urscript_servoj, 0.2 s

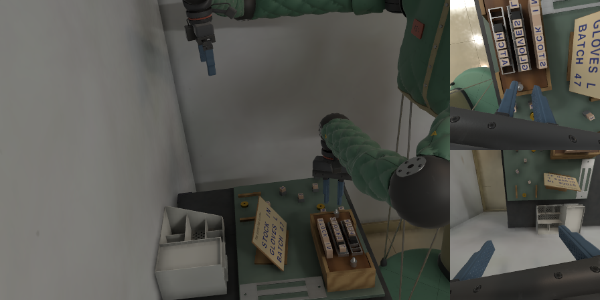R joints 85 38 -67 106 -89 110 -113, 746 -130 528, 0 0 -100, 0 100 0, 110. L joints 78 38 -112 133 57 -87 -23, 483 110 146, 12 18 -98, 83 -56 0, 25. Torso joints 787. Camera 904 1076 961, -12 -85 -51, -97 21 -13
servoj([1.4786, 0.6634, -1.1738, 1.8471, -1.5563, 1.9164, -1.9712]) # right
rq_move(0) # right
servoj([1.3572, 0.6708, -1.9550, 2.3265, 0.9874, -1.5259, -0.4028]) # left
rq_move(197) # left
set_torso([0.787])

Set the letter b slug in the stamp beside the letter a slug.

servoj([1.4788, 0.6639, -1.1732, 1.8489, -1.5558, 1.9164, -1.9700]) # right
servoj([1.4017, 0.5831, -2.0073, 2.2939, 0.9400, -1.4447, -0.7299]) # left
